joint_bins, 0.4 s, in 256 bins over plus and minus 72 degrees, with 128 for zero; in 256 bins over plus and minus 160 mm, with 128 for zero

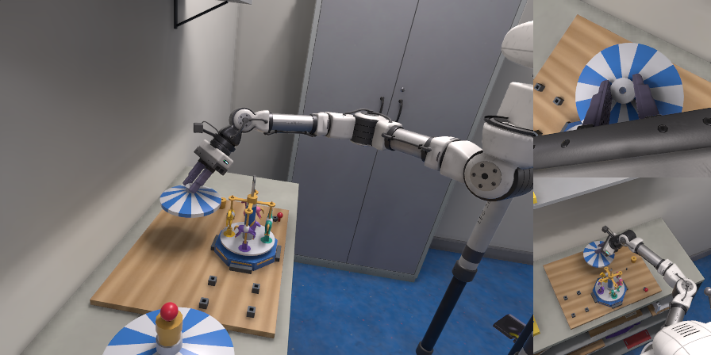R joints 56 87 -89 76 -76 53 -28, 928 -88 188, 48 43 -76, 67 -74 1, 28. Torso joints 680. Base. Camera 681 696 611, 6 -91 -42, -99 -12 12

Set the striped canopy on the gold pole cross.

136 144 133 143 128 131 154 58 128 128 128 128
